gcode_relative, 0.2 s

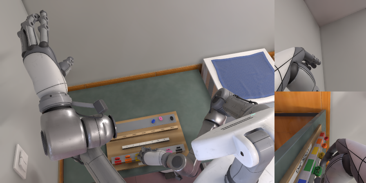R 492 -75 47, 71 -39 -59, 52 85 7, 15, tips 16 29 123, 18 73 124, 7 47 77, -11 44 68. L 504 147 852, 77 -62 -17, -35 -19 -92, 104, tips 9 10 133, 25 -112 135, 6 -113 135, -11 -113 131. Base. Camera -7 313 1235, 52 -39 -76, -66 -75 -8

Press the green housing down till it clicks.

T1 G91 G1 X0.0 Y0.0 Z5.2 A0.0 B0.0 C0.0 S15.0
T1 M100 (middle) 0.0 0.1 1.3
T1 M100 (ring) 0.0 0.1 1.5
